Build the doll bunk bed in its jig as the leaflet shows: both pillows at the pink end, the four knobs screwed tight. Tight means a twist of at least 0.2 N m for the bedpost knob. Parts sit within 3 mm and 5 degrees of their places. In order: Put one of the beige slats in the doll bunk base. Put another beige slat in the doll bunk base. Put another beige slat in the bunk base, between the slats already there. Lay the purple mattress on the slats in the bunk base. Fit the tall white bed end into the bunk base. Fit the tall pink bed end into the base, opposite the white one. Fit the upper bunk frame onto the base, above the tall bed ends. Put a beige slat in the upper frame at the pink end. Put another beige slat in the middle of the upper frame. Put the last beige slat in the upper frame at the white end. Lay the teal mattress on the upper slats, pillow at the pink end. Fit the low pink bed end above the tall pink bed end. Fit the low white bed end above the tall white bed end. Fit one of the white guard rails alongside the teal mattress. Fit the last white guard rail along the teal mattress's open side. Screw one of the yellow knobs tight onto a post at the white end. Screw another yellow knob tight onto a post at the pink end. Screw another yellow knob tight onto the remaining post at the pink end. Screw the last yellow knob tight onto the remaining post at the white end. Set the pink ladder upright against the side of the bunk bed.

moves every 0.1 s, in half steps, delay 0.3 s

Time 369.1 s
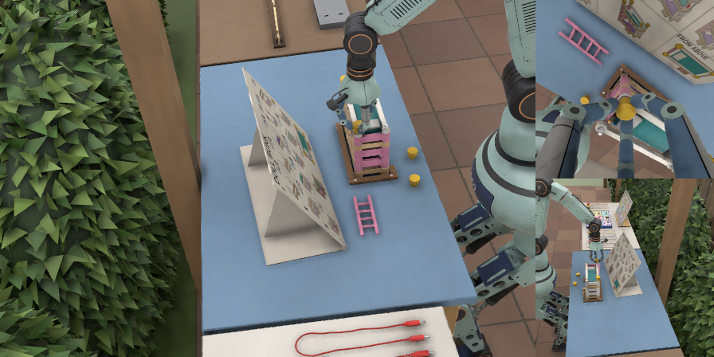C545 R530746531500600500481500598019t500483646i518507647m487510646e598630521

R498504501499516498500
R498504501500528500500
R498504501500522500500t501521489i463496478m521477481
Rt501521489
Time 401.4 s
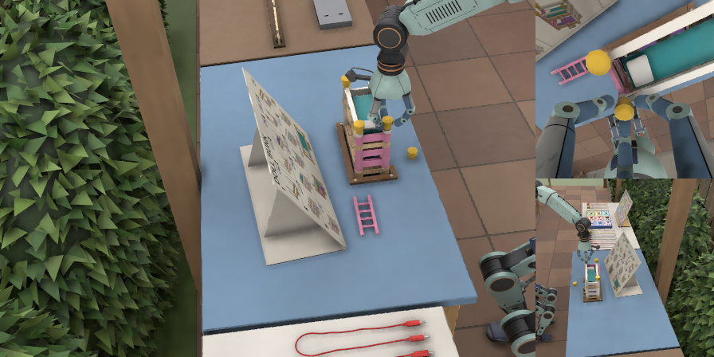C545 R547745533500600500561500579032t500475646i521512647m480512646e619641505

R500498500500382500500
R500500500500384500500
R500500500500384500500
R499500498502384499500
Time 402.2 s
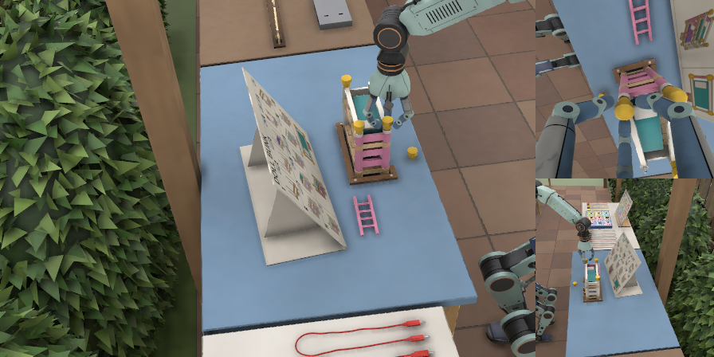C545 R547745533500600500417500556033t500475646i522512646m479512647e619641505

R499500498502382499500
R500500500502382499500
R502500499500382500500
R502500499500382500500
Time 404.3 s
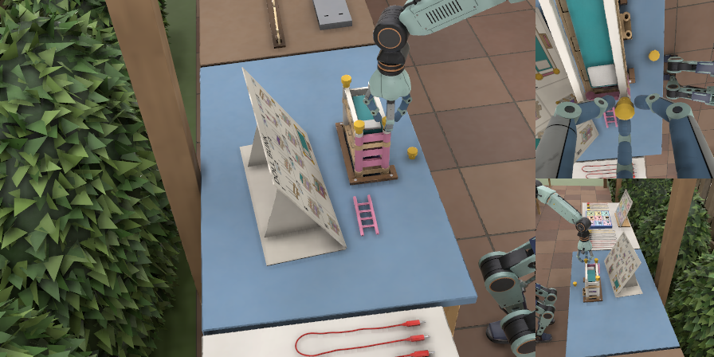C545 R547745533500600500583500444026t500478646i519511646m483510647e619641505

R500500500500528500500t500504498i495497497m507496497
R500502500500550500500t500507496i490494494m511493494
R500502500500580500500i490495495m510493495
R501500502500604500500
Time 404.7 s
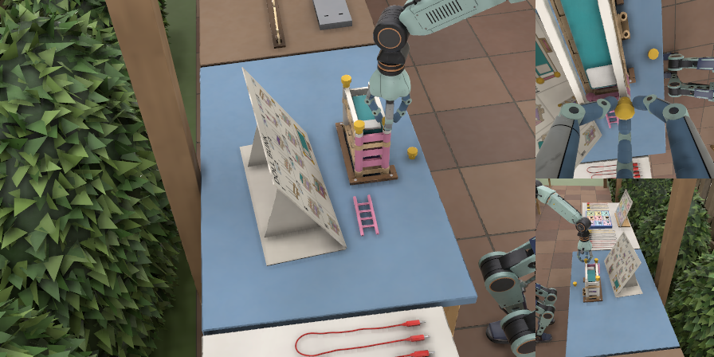C545 R547745533500600500578500437024t500480647i518510647m484510647e619641505

R501500502500616500500t500507497i490495496
R500502500498618501500t500509497i489494495m511493495
R500502500498616501500t500510496i488493494m512492493
R500502500500618500500i487494494
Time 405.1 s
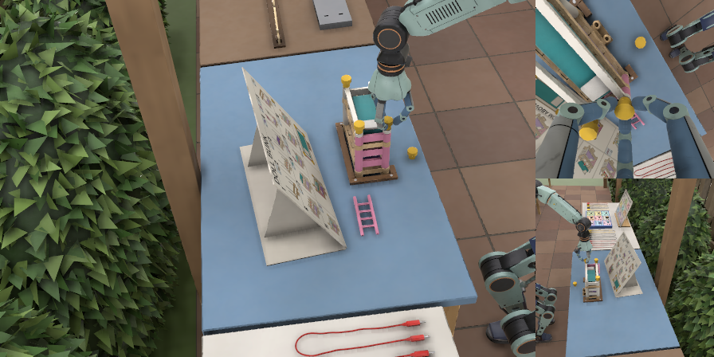C545 R547745533500600500524500403021t500481646i517510646m485509646e619641504

R500502500500616500500
R500502500498618501500m511492494
R500502500498618501500
R499502498497618500500
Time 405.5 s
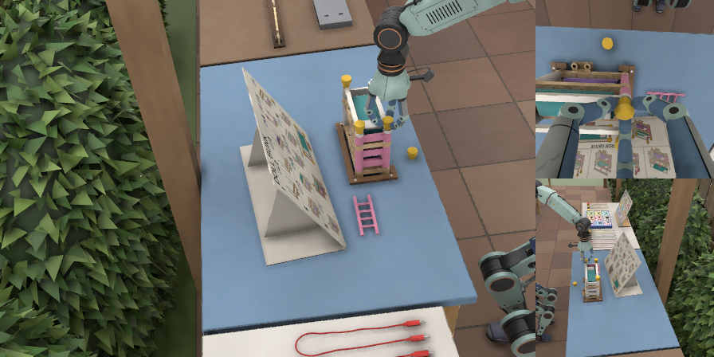C545 R547745533500600501442500419021t500481646i517509646m486509646e619641505

R499502498498616501500
R500502500500616500500
R499502498500616500500
R499502498498618501500
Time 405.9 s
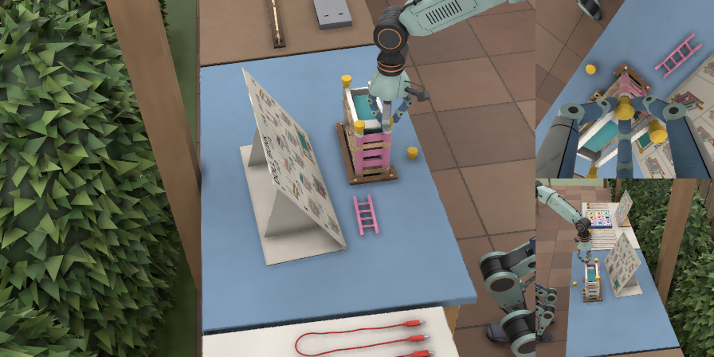C545 R547746533500600500400500494021t500481646i516509646m485508646e619641505

R499502498498618501500
R499502498498618501500
R499502498500620500500i489493494m512492493
R499502498500616500500
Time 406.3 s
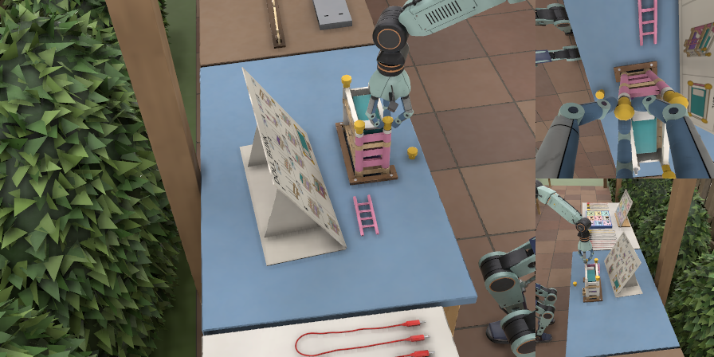C545 R547746533500600500431500572021t500481646i516510646m485508646e619641505

R499502498498618501500
R499502498500618503500
R499502498501616502500
R497502500500618500500
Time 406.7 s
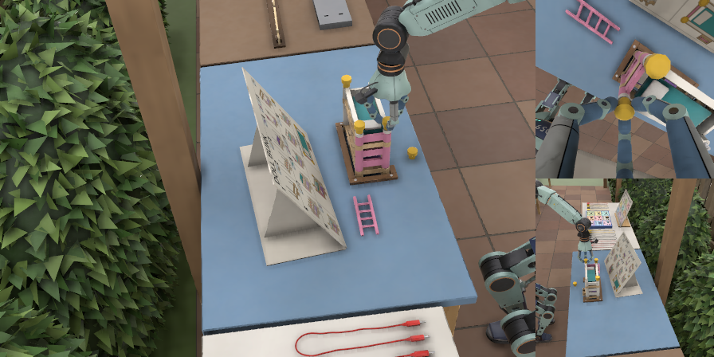C545 R547746533500600500512500599021t500481646i516510646m485509646e619641505

R497502500498618501500
R497502500498616501500
R498502501500606500500
R498502501500590500500
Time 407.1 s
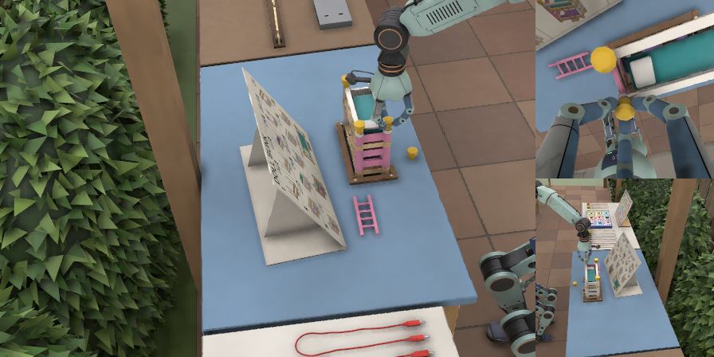C545 R547746533500600500584500554021t500481646i516510646m485509646e619641505

R498502501500552500500
R498502501500520500500
hold
hold
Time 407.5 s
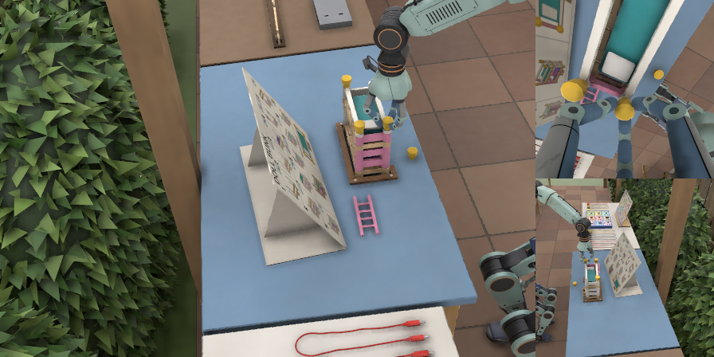C545 R547746533500600500599500486021t500481646i516510646m485509646e619641505

R498502501500492500500t500507497i491494496m508493496
R498502501500482500500t500502499i497498499m503498499
R498500501500464500500t500499500i501500500m499501500
R498500501500442500500t500497500i503501500m498502500
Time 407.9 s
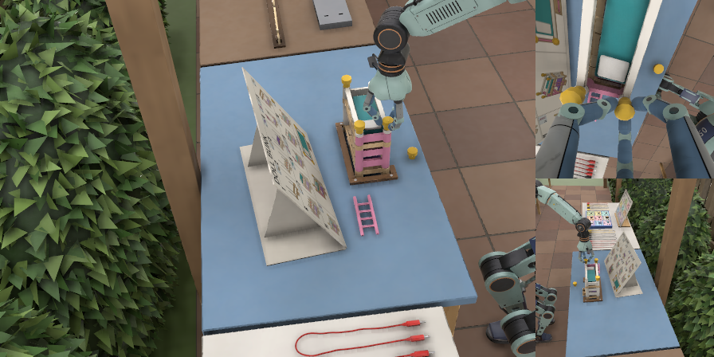C545 R547746533500600500598500482021t500481646i516510646m485509646e619641505

R498500501500416500500t500496500i503501500m498502500
R498498501501394502500t500497500
R500498500501384502500t500499500
R500498500502386499500
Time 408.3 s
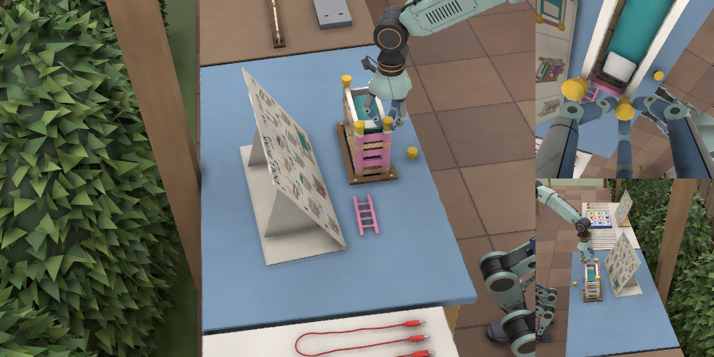C545 R547746533500600500599500515026t500479646i518511646m482510647e619641505

R500498500502386499500
R500500500500384500500
R500500500500386500500
R500500500500384500500
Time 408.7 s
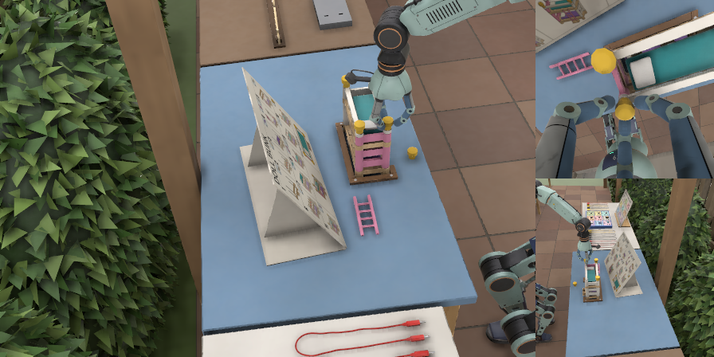C545 R547745533500600500553500585029t500477646i520512646m481511647e619641505

R499500498502386499500m499501500
R500500500502388499500t500499500i501500500m498501500
R500500500500386500500m498501500
R500500500500384500500
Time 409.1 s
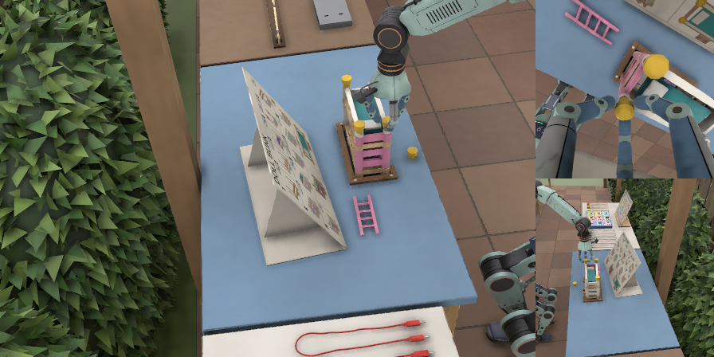C545 R547745533500600500471500596029t500477646i520512646m481511647e619641504

R500500500502384499500
R499500498502384499500i501501500m499500500
R499500498500386500500
R500500500500386500500t500499500
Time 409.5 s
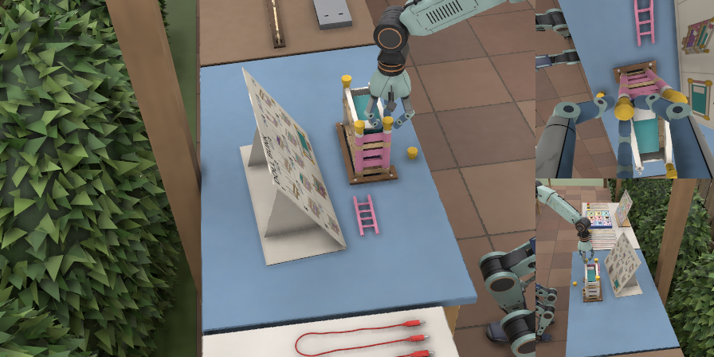C545 R547745533500600500409500541031t500476646i520512646m480512647e619641504

R500500500502384499500
R500500500502386499500
R500500500502386499500
R500500500500386500500
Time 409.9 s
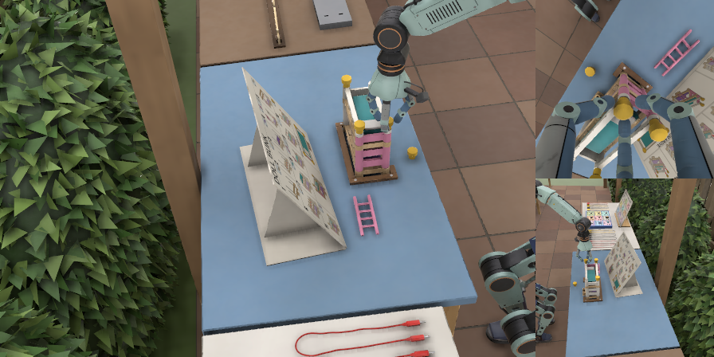C545 R547745532499600500405499467033t500476646i521513646m479512647e619641505

R500500500500386500500
R501500502502388499500
R503500500502386499500
R502500499500388500500
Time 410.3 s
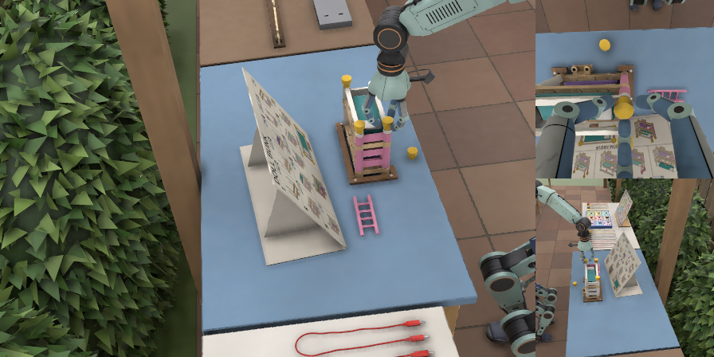C545 R547745532500600500474500404033t500475646i521513646m479512647e619641505

R500500500500398500500
R500500500500414500500
R500500500500448500500
hold
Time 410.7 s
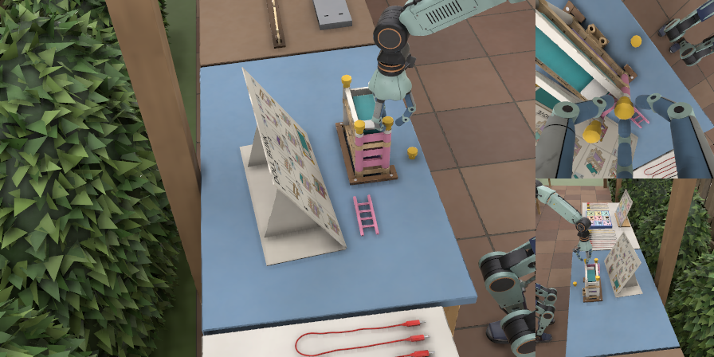C545 R547745532500600500554500416033t500475646i521513646m479512647e619641505

hold
hold
R500500500500502500500t500504500i496498500m505498500
R500500500500504500500
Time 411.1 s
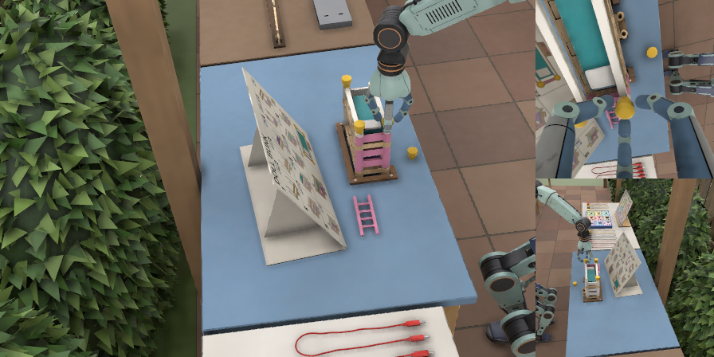C545 R547745532500600500577500437033t500475646i521513646m479512647e619641505

R500500500500504500500t500504501m505498500
R500500500500506500500t500504501i496497500m505497500
R500500500500508500500t500504500m504497500
R500500500500512500500t500501500i499499500m501499500
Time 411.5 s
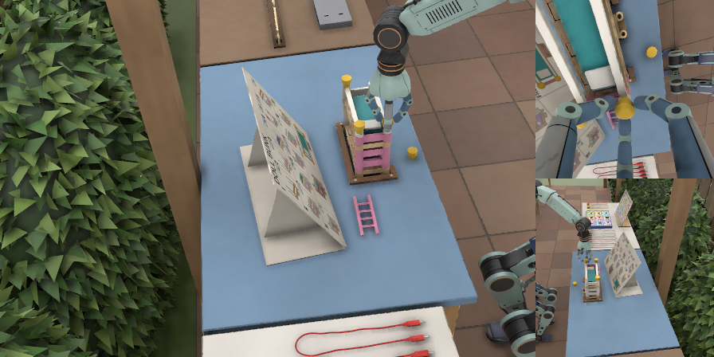C545 R547745532500600500576500435025t500479646i518511646m483510647e619641505

R500500500500528500500t500509495i489494494m511493493
R500500500500548500500t500518490i478488486m522487485
R500502500500576500500t500524486i472484480m528483479
R500500500500600500500t500523488m526484481
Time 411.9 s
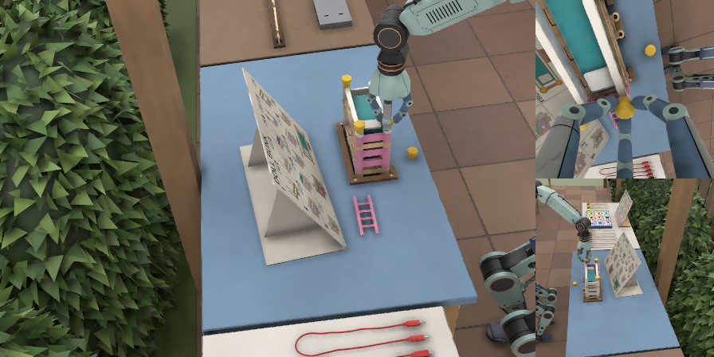C545 R547745532500600500568500426022t500480647i517510647m485509647e619641505

R500500500500610500500t500522488
R500500500500612500500i473485482
R500500500498610501500
R500500497498608501500
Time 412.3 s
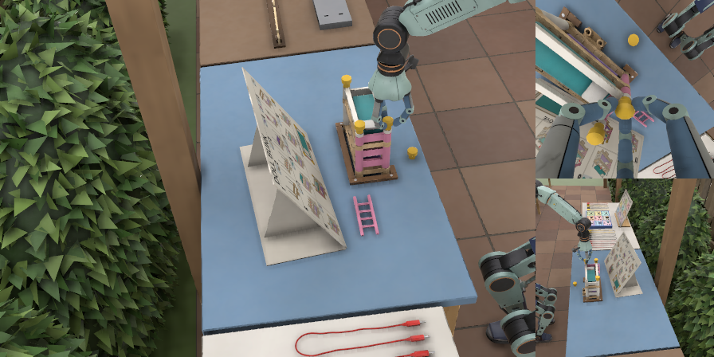C545 R547745533500600500507500400019t500482646i516509646m486509646e619641505

R500500497500612500500
R499500498500610500500
R499500498498608501500
R499502498498610501500
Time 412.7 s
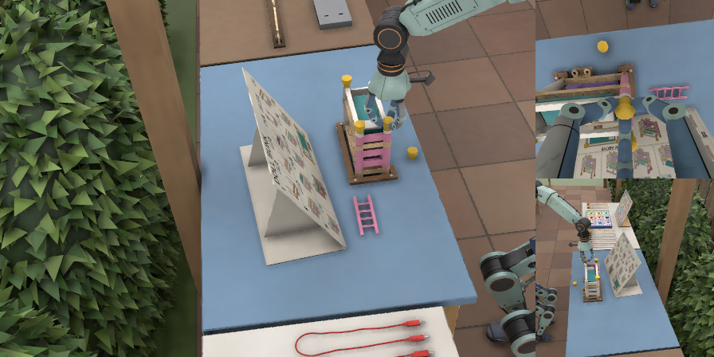C545 R547746533500600500439500421019t500482646i516509646m486509646e619641505

R499502498498608501500
R500502497498610501500
R499502498498612501500
R499502498500610500500
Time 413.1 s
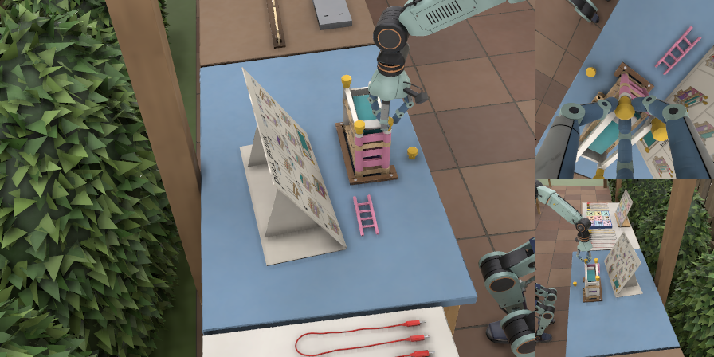C545 R547746533500600500400500500019t500482646i516510646m486508646e619641505

R499502498500612500500
R498502497498610501500
R498504497498598501500
R499504498500582500500
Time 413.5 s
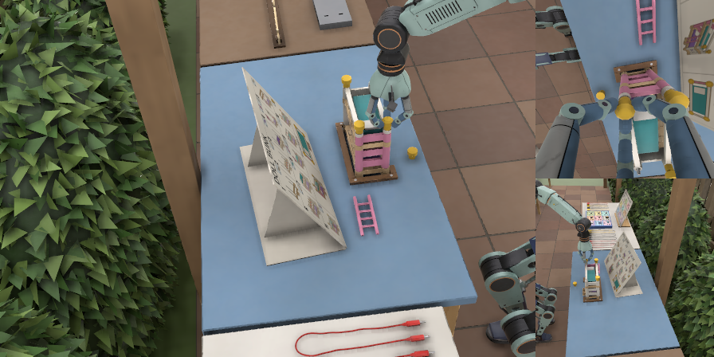C545 R547746533500600500433500574019t500482646i516509646m486509646e619641505

R499504498500552500500m523481482
hold
Ri470489481m520479482
hold
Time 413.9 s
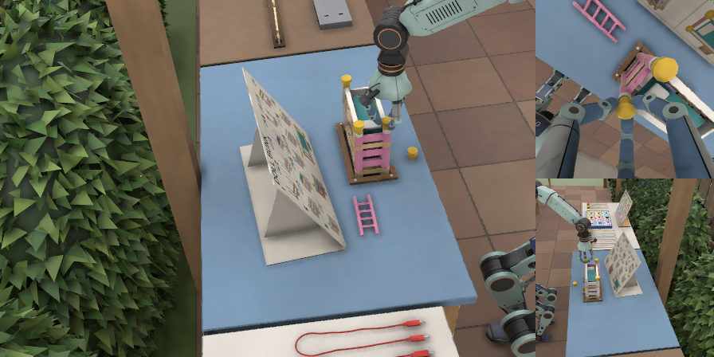C545 R548746533500600500484500599020t500482646i519507646m489512645e619641505

R496504498500504500500
R497504500500516500500i469490481m519478483
R497504500500528500500
R497504500500534500500
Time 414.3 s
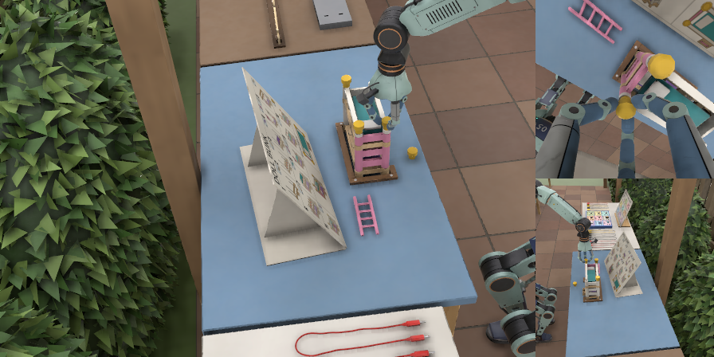C545 R548746533500600500487500599020t500482646i519507646m489511645e619641505

R497504500500534500500i468491481m519477483
R497504500500522500500
Rt501521488i467491480m518476482
Rt501521488i468492481m519475482
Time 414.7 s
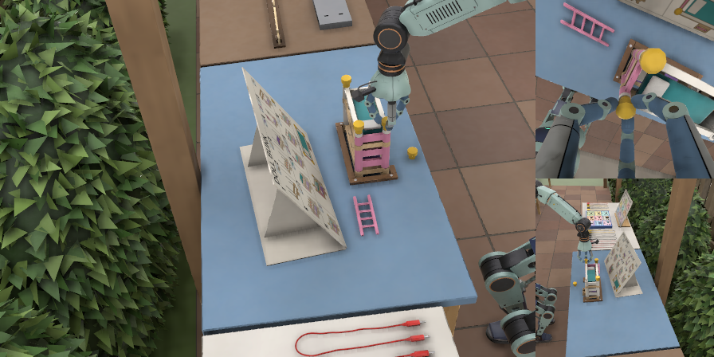C545 R547746533500600500509500600020t500482646i518507646m489511645e619641505

hold
R500504500500502500500t501521488i468494481m519474481
R500504500500516500500
R500504500500528500500
R499504498500522500500t501521488i468495481m518472481
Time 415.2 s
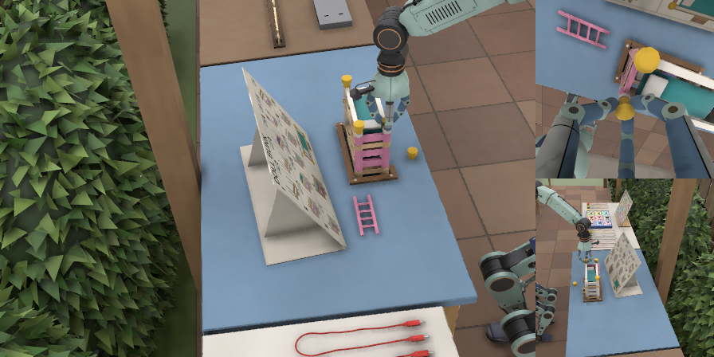C545 R547746533500600500512500599019t500482646i517507645m488512645e619641505

Rt501521488
R500502500t501521489i468496481m518471481
Rt501521489
R500502500500500500500t501516492i475494486m517478485
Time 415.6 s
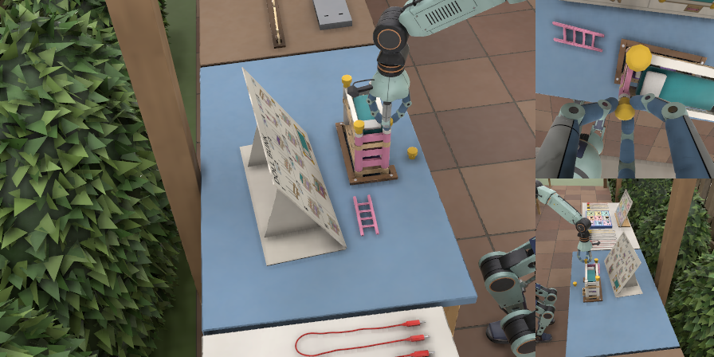C545 R547746533500600500525500597019t500482645i517506645m488512646e619641505

R500502500500492500500t500506498i491499497m506493497
R500500500500484500500t500499500i501501500m499500500
R500498500500482500500t500497500i503502500m497501500
R500494500500484500500t500495500i504502500m496502500
R500480500500486500500t500488500i509507500m487505500
R503462500500484500500t500490500i507507501m487504500
